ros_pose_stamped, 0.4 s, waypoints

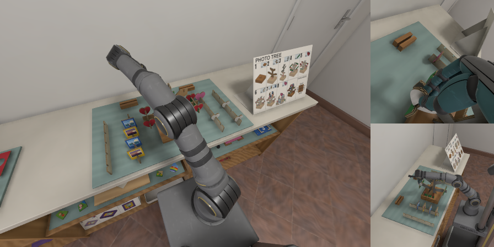R 565 50 175, 12 1 -99, 5 -100 -1, 3, tips 13 31 105, 17 46 105, 3 46 105. Base. Head -23 51. Camera 10 129 577, 58 -25 -78, -39 -92 0
pose: {position: {x: 0.5648, y: 0.0495, z: 0.1748}, orientation: {x: -0.998, y: -0.022, z: -0.062, w: 0.005}}
gripper: {position: 0.0027}
thumb: {thumb_x: 0.0127, thumb_y: 0.0308, thumb_z: 0.1046}
index: {index_x: 0.0174, index_y: 0.0463, index_z: 0.1052}
middle: {middle_x: 0.0031, middle_y: 0.0459, middle_z: 0.1053}
base: {forward: 0.0000, left: 0.0000, turn_left: 0.000}
head: {pan: -0.405, tilt: 0.888}

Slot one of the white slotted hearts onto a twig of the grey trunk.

pose: {position: {x: 0.5649, y: 0.0492, z: 0.1624}, orientation: {x: -0.998, y: -0.022, z: -0.062, w: 0.005}}
gripper: {position: 0.0004}
thumb: {thumb_x: 0.0136, thumb_y: 0.0356, thumb_z: 0.1029}
index: {index_x: 0.0179, index_y: 0.0433, index_z: 0.1041}
middle: {middle_x: 0.0032, middle_y: 0.0443, middle_z: 0.1046}
head: {pan: -0.403, tilt: 0.887}
